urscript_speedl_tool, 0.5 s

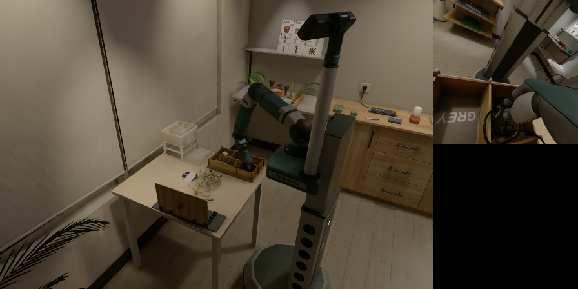R 198 1101 1571, 2 98 20, 40 18 -90, 0, tips 16 44 124, 24 50 126, 7 47 125. Base. Camera 1151, 0 51 86, 100 0 0

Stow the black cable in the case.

speedl(in_tool([-0.003, 0.004, 0.025, -0.12, 0.01, -0.02]), a=5)
rq_move(255)
set_thumb([0.000, 0.000, 0.000])
set_index([0.000, 0.000, 0.000])
set_middle([0.000, 0.000, 0.000])
set_base([0.000, 0.000, 0.000])
